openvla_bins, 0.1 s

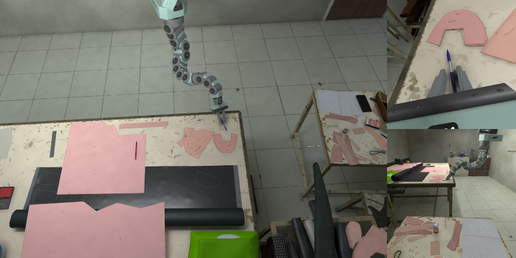R 215 -50 2021, 24 92 32, -93 31 -18, 26. Base. Camera 1797, -1 -51 -86

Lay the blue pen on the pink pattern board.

128 128 128 128 128 128 3 128 128 128
